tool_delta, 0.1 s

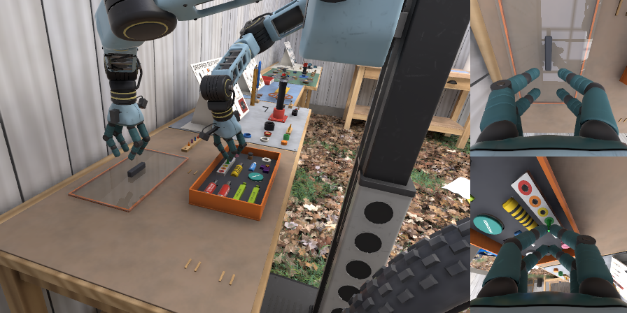R 21 365 811, 25 94 24, -69 0 72, 1, tips 19 -8 131, 19 9 132, -19 7 131, -19 -7 131. L -259 333 704, 0 100 0, 96 0 -29, 26, tips 18 21 131, 19 -21 131, -19 -21 131, -19 21 131. Base. Camera 422, 3 42 91, 100 -8 0

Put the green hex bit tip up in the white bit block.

R501500502500500500499t500502500i500495499m500499500r500501500 L505500505500500500499t500500500i500500500m500500500r500500500 B500500500
